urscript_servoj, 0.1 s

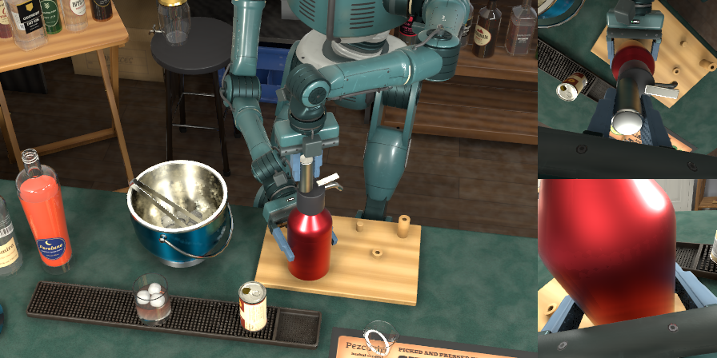R joints 26 -2 -35 75 -139 26 -29, 586 110 83, 66 71 -26, 73 -68 0, 90. L joints 102 11 -89 51 -83 100 -103, 589 95 296, 0 0 -100, -59 81 0, 28. Torso joints 373. Base. Camera 1748 482 1467, -67 -27 -70, -36 93 -1
servoj([0.4592, -0.0390, -0.6176, 1.3038, -2.4238, 0.4503, -0.4985]) # right
rq_move(46) # right
servoj([1.7772, 0.1999, -1.5575, 0.8947, -1.4496, 1.7390, -1.8064]) # left
rq_move(190) # left
set_torso([0.373])
set_base([0.000, 0.000, 0.0000])

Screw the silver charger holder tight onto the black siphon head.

servoj([0.4602, -0.0388, -0.6178, 1.3035, -2.4211, 0.4519, -0.4977]) # right
rq_move(60) # right
servoj([1.7680, 0.2007, -1.5409, 0.8912, -1.4567, 1.7409, -2.2100]) # left
rq_move(252) # left
